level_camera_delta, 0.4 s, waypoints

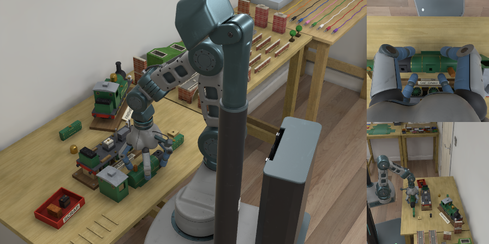R -127 1079 1202, 0 100 0, -99 0 -13, 86, tips 0 -53 157, 52 0 157, 0 52 157, -52 0 157. Base. Camera 1121, 0 60 80, 100 1 0

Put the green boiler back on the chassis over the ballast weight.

R500511500500500501501t500500500i500500500m500500500r499500500 B500500500
